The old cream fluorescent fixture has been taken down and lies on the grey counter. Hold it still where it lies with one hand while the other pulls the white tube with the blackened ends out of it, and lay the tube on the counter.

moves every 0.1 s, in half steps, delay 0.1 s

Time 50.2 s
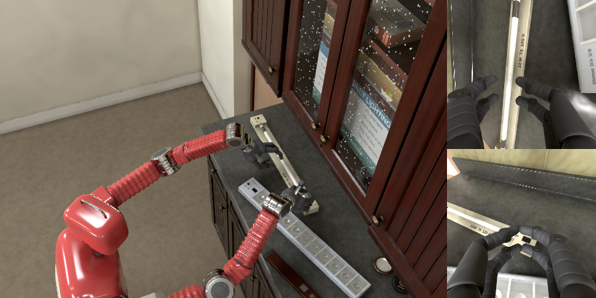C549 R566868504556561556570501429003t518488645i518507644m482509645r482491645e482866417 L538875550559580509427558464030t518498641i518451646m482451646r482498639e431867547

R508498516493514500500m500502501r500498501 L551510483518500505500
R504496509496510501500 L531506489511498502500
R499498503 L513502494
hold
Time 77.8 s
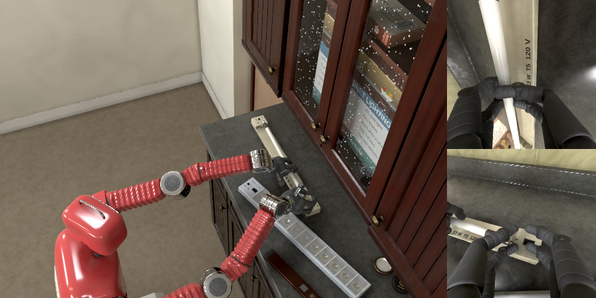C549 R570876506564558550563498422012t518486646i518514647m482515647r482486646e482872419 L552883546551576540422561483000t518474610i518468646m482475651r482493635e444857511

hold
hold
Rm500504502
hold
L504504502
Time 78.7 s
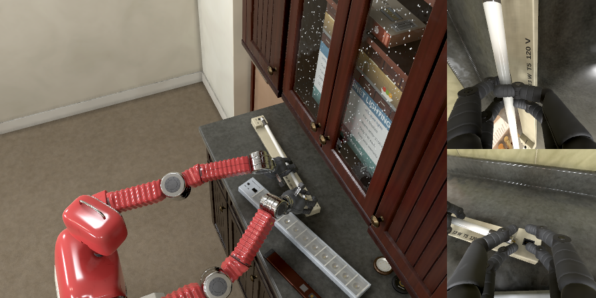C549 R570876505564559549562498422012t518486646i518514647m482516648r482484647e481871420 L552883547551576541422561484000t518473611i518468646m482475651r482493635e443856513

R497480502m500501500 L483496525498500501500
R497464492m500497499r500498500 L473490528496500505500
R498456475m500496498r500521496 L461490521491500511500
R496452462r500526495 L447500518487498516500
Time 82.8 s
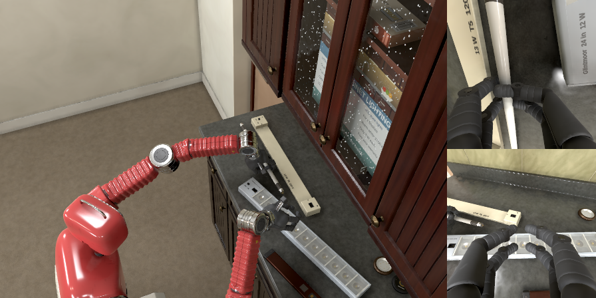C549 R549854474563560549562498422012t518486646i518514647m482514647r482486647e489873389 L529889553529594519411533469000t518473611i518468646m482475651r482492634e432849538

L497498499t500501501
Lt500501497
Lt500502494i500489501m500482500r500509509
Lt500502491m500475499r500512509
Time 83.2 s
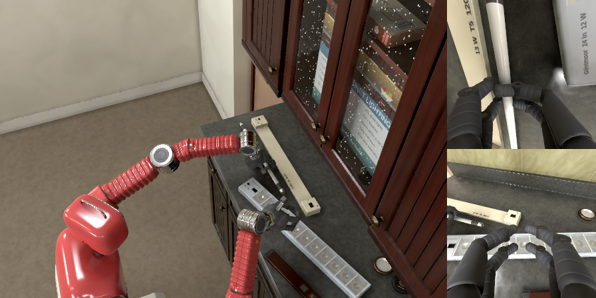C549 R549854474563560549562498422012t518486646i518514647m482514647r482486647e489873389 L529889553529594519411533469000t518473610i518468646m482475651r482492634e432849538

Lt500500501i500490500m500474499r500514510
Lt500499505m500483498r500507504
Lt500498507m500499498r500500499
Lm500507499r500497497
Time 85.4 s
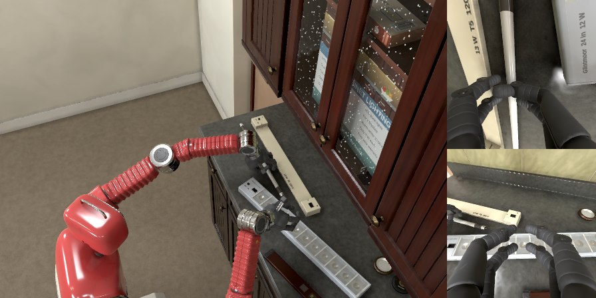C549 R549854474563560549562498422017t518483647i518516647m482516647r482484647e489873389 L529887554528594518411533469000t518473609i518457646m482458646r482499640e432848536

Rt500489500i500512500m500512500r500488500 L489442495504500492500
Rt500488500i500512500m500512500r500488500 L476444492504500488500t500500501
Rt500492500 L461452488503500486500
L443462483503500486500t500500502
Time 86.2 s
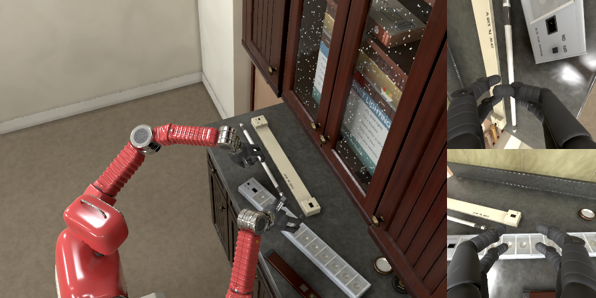C549 R549854474563560549562498422049t518467647i518533647m482533647r482467647e489873389 L512871548543587524417548471000t518472611i518457646m482458646r482499640e408835557

L433486475501502494500e442484531
L453492483501500497500t500500498
L477496491t500500497
hold
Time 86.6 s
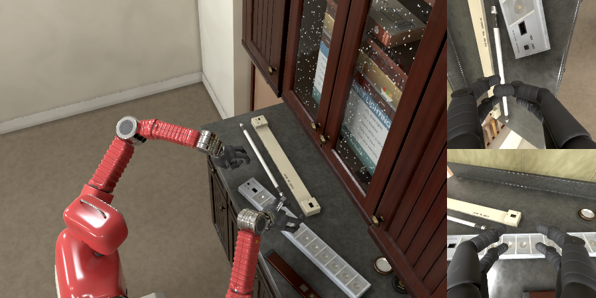C549 R549854474563560549562498422049t518467647i518533647m482533647r482467647e489873389 L500869544546585525419552472000t518473611i518457646m482458646r482499640e399833561

hold
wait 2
Lt500500501
R496494498
Lt500500501
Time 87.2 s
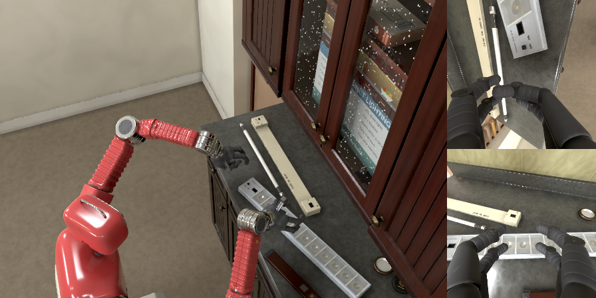C549 R549854474563560549562498422049t518467647i518533647m482533647r482467647e489873389 L500869544546586524419551472000t518472609i518457646m482458646r482499640e399833561

Lt500500501
Lt500500502
hold
Lt500501503i500494500m500493500r500509506
Lt500513517r500521506
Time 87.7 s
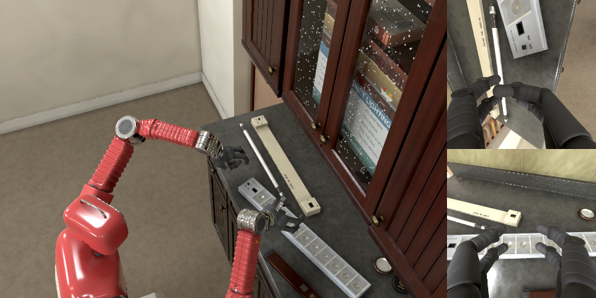C549 R549853474563560549562498422049t518467647i518533647m482533647r482467647e489873389 L500869544546586524419551472000t518473612i518457646m482458646r482499640e399833561

Lt500526526r500523507
Lt500526520i500497500r500522504
Lt500529514r500522502
Lt500530509r500521500
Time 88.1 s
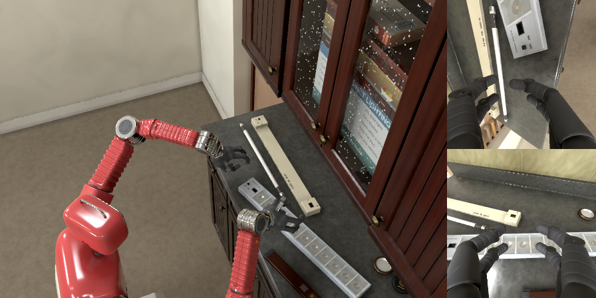C549 R549853474563560549562498422049t518467647i518533647m482533647r482467647e489873389 L500869544546586524419551472026t518494635i518452647m482451646r482520648e399833561

Lt500531507r500521499
Lt500534504r500517498
Lt500529503
hold
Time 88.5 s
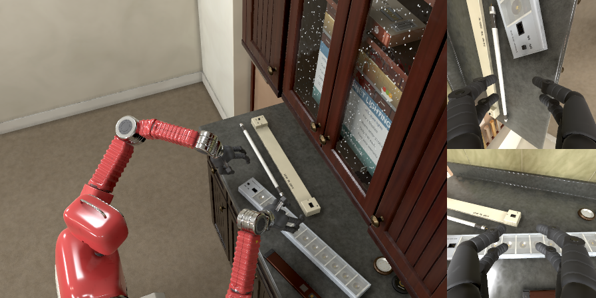C549 R549853474563560549562498422049t518467647i518533647m482533647r482467647e489873389 L500869544546586524419551472068t518535645i518451647m482451646r482546647e399833561

hold
hold
hold
hold
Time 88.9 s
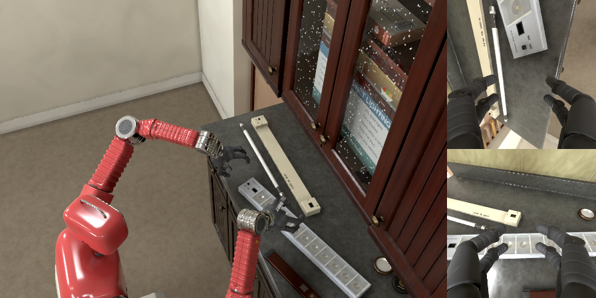C549 R549853474563560549562498422049t518467647i518533647m482533647r482467647e489873389 L500869544546586524419551472081t518549646i518451647m482451646r482549647e399833561

hold
hold
hold
hold
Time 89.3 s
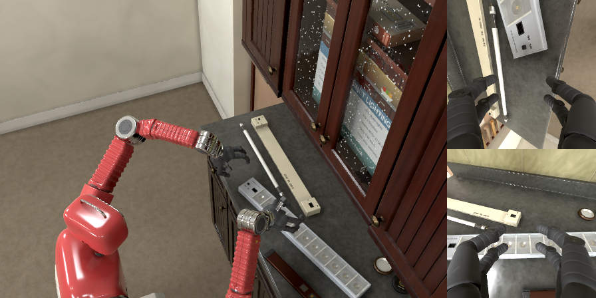C549 R549853474563560549562498422049t518467647i518533647m482533647r482467647e489873389 L500869544546586524419551472081t518549646i518451647m482451646r482549647e399833561

hold
hold
hold
hold
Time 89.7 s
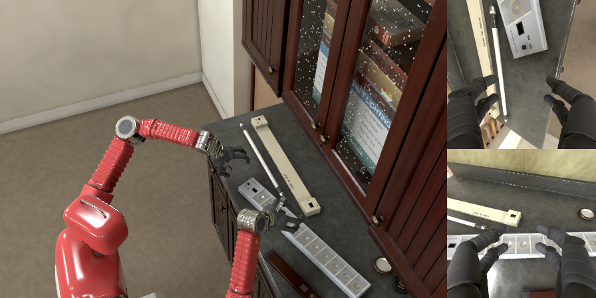C549 R548853474563560549562498422049t518467647i518533647m482533647r482467647e489873389 L500869544546586524419551472081t518549646i518451647m482451646r482549647e399833561

done
